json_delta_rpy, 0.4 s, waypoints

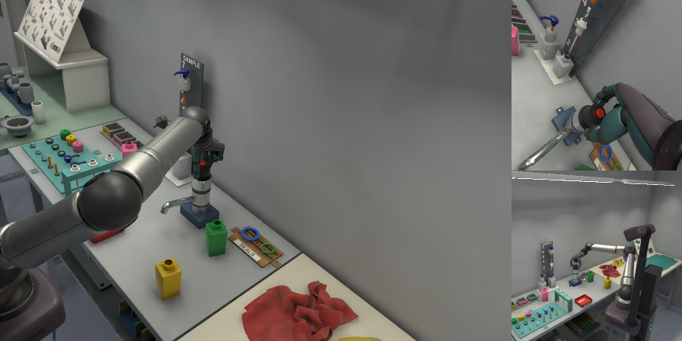R 613 -83 186, 0 0 -100, 96 28 0, 55, tips 15 12 124, 23 82 125, 6 81 125, -10 40 66, -21 39 60. Base. Camera -160 -702 857, 72 41 -55, 56 -82 13

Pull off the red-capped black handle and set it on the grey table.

{"arm": {"position": {"x": 0.1, "y": -0.1, "z": 0.0}, "grip": 0.41, "thumb": {"thumb_x": 0.1, "thumb_y": 8.3, "thumb_z": 0.0}, "index": {"index_x": 0.0, "index_y": -8.0, "index_z": 0.0}, "middle": {"middle_x": 0.0, "middle_y": -7.3, "middle_z": 0.0}, "ring": {"ring_x": 0.0, "ring_y": 0.0, "ring_z": 0.1}, "little": {"little_x": 0.2, "little_y": 0.0, "little_z": 0.1}}}
